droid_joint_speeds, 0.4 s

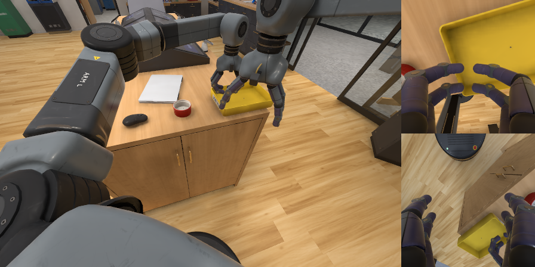R joints 133 15 -120 87 -47 80 147, 530 76 183, 0 0 -100, 0 100 0, 151, tips 22 -87 176, 22 87 176, -22 87 176, -22 -87 176. L joints 106 36 -108 59 -74 90 -40, 745 233 82, -1 0 -100, 50 -87 -1, 16, tips 22 18 156, 22 -17 156, -22 -17 156, -22 17 156. Torso joints 593. Camera 120 37 484, 59 32 -74, 47 -88 0

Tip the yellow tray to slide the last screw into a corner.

[0.00, 0.00, 0.00, 0.00, 0.00, 0.00, 0.00, 0.00, 0.000, 0.000, 0.000, 0.000, 0.000, 0.000, 0.000, 0.000, 0.000, 0.000, 0.000, 0.000, -0.21, -0.72, 0.04, -0.97, 0.07, 0.05, -0.22, 0.90, 0.000, 0.000, 0.000, 0.000, 0.000, 0.000, 0.000, 0.000, 0.000, 0.000, 0.000, 0.000, 0.000]
